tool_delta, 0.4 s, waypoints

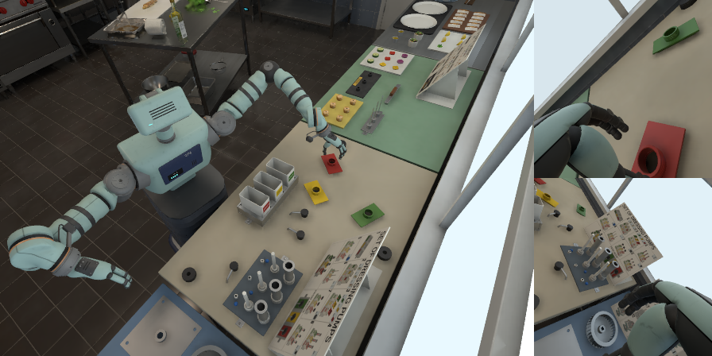R -440 717 277, 0 100 0, 98 0 -21, 64, tips 13 1 105, 20 77 105, 5 77 105. L 228 950 906, 0 100 0, -94 0 33, 56, tips 13 -5 105, 20 -74 106, 6 -74 105. Base. Camera 1019, -5 77 64, 100 7 0

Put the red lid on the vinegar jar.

R500500500500500500501t500499500i500500500m500500500 L499500515500500499495t500497500i500503500m500504500 B500500500
